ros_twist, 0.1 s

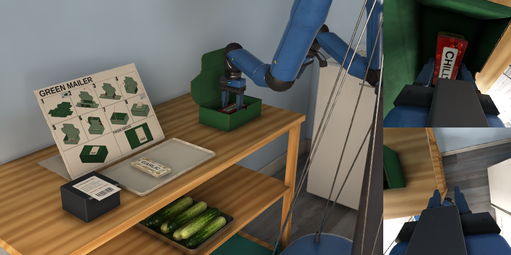R 395 -292 137, 42 -2 -91, 0 -100 2, 34. L 505 7 58, -1 0 -100, -100 -1 1, 58. Base. Camera -524 1486 731, 59 -70 -39, -77 -64 0

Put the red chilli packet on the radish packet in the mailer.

right_twist: {linear: {x: 0.000, y: 0.000, z: 0.000}, angular: {x: 0.00, y: 0.00, z: 0.00}}
right_gripper: {position: 0.034}
left_twist: {linear: {x: -0.009, y: 0.001, z: -0.051}, angular: {x: -0.06, y: -0.02, z: -0.09}}
left_gripper: {position: 0.073}
cmd_vel: {linear: {x: 0.000, y: 0.000}, angular: {z: 0.00}}
